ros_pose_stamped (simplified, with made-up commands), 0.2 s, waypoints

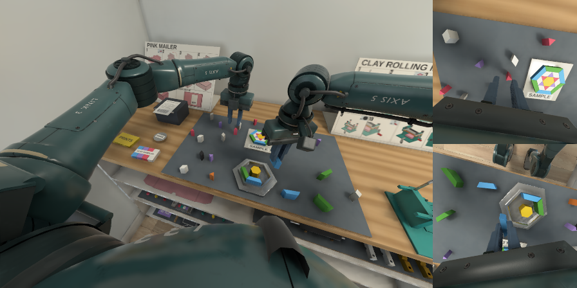R 423 -50 96, 0 -1 -100, -46 89 0, 11. L 583 115 73, -1 0 -100, -9 -100 0, 25. Base. Camera 106 27 419, 67 23 -70, 33 -94 0
right_pose: {position: {x: 0.4228, y: -0.0503, z: 0.0964}, orientation: {x: 0.234, y: -0.972, z: 0.003, w: 0.001}}
right_gripper: {position: 0.0111}
left_pose: {position: {x: 0.5829, y: 0.1148, z: 0.0726}, orientation: {x: 0.999, y: -0.043, z: -0.004, w: 0.000}}
left_gripper: {position: 0.0252}
base: {forward: 0.0000, left: 0.0000, turn_left: 0.000}

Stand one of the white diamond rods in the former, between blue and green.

right_pose: {position: {x: 0.4125, y: -0.0358, z: 0.0934}, orientation: {x: 0.255, y: -0.967, z: 0.003, w: 0.001}}
right_gripper: {position: 0.0097}
left_pose: {position: {x: 0.6155, y: 0.1028, z: 0.0675}, orientation: {x: 0.996, y: -0.091, z: 0.000, w: -0.002}}
